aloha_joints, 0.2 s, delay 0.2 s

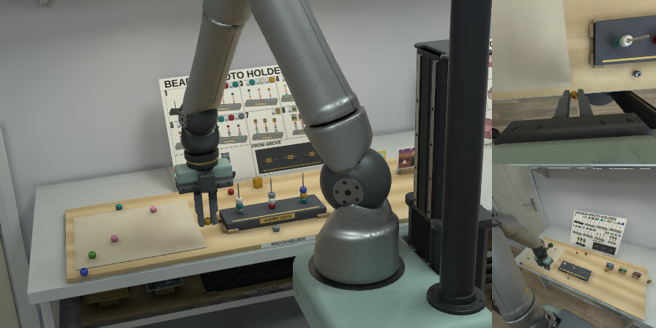R joints 33 18 -22 133 14 30 21, 254 -289 76, 1 0 -100, -100 -3 -1, 15. Torso joints 492. Base. Camera 416 990 682, -18 -92 -36, -97 22 -6
[0.583, 0.322, -0.389, 2.325, 0.251, 0.527, 0.365, 0.14, 0.492, 0.000, 0.000, 0.000]

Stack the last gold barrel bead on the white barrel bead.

[0.708, 0.254, -0.471, 2.228, 0.182, 0.695, 0.232, 0.09, 0.492, 0.000, 0.000, 0.000]
